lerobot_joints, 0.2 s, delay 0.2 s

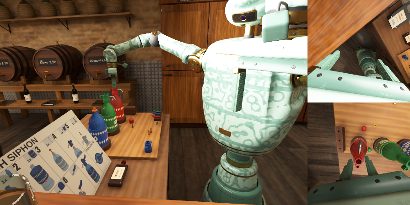R joints -15 117 -12 66 -76 85 150, 366 -678 265, 1 -1 -100, 39 92 0, 35. L joints 134 48 -109 94 157 -122 85, 464 282 409, 0 0 -100, 0 -100 0, 110. Torso joints 368. Base. Camera 775 401 531, -52 -79 -33, -83 56 -4
{"right_j1.pos": -15.3, "right_j2.pos": 116.6, "right_j3.pos": -12.1, "right_j4.pos": 65.7, "right_j5.pos": -75.9, "right_j6.pos": 85.1, "right_j7.pos": 150.1, "right_grip.pos": 32, "left_j1.pos": 134.0, "left_j2.pos": 48.4, "left_j3.pos": -109.4, "left_j4.pos": 94.1, "left_j5.pos": 157.2, "left_j6.pos": -121.9, "left_j7.pos": 85.3, "left_grip.pos": 100, "t1.pos": 368.4, "forward.pos": 0.0, "left.pos": 0.0, "turn_left.pos": 0.0}

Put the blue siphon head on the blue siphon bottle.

{"right_j1.pos": -12.9, "right_j2.pos": 119.1, "right_j3.pos": -13.3, "right_j4.pos": 65.3, "right_j5.pos": -75.6, "right_j6.pos": 88.6, "right_j7.pos": 145.6, "right_grip.pos": 32, "left_j1.pos": 134.0, "left_j2.pos": 48.4, "left_j3.pos": -109.4, "left_j4.pos": 94.2, "left_j5.pos": 157.2, "left_j6.pos": -121.8, "left_j7.pos": 85.3, "left_grip.pos": 100, "t1.pos": 368.4, "forward.pos": 0.0, "left.pos": 0.0, "turn_left.pos": 0.0}
